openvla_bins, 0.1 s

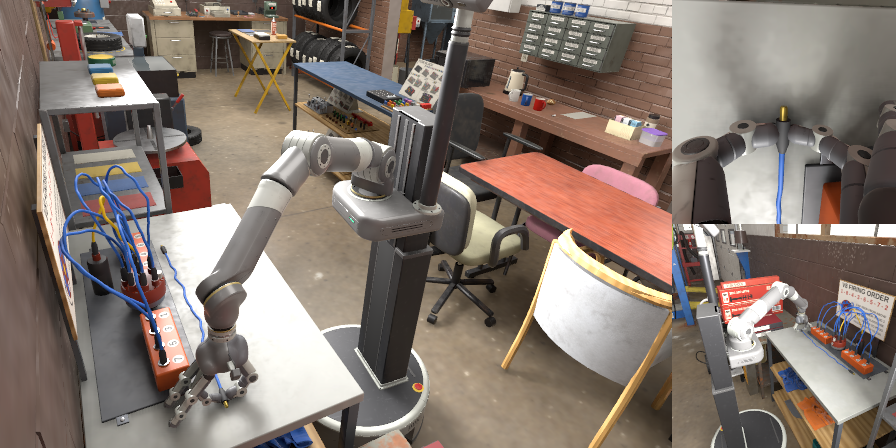R -260 404 1063, -7 93 36, -89 10 -45, 8, tips 0 -17 156, 30 112 167, 0 14 160, -30 114 166. Base. Camera 904, 7 -86 -50

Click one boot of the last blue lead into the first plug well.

128 129 127 128 128 128 0 128 128 128 128 127 128 128 128 128 128 126 129 128 128 128
